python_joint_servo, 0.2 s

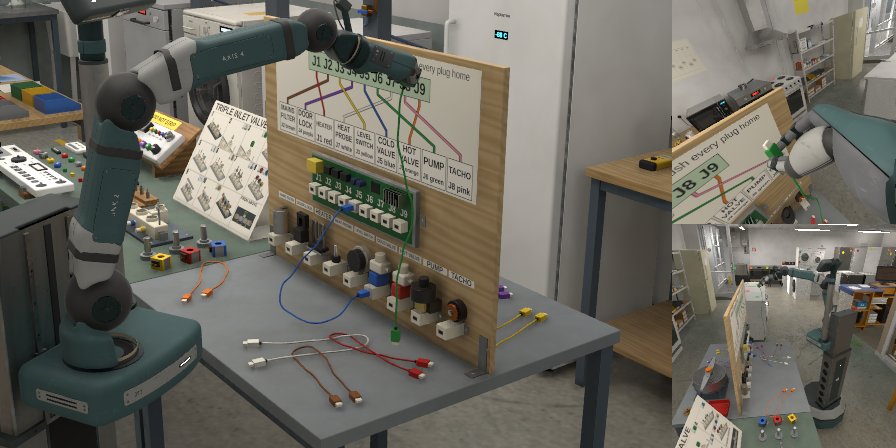R joints -54 6 75 39 72, 391 526 613, -12 82 -56, 99 8 -8, 5, tips 17 32 125, 18 60 126, 6 45 63. Torso joints 668. Base. Camera 1172 -1227 995, -44 83 -33, 88 47 -1
arm.servo_j([-0.950, 0.103, 1.312, 0.680, 1.253])
arm.gripper.move(0.005)
arm.move_thumb(0.017, 0.032, 0.125)
arm.move_index(0.018, 0.060, 0.126)
arm.move_middle(0.006, 0.045, 0.063)
torso.move(0.668)
base.move(0.000, 0.000, 0.000)

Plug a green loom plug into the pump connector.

arm.servo_j([-0.952, 0.104, 1.309, 0.683, 1.255])
arm.gripper.move(0.000)
arm.move_thumb(0.020, 0.052, 0.119)
arm.move_index(0.019, 0.041, 0.119)
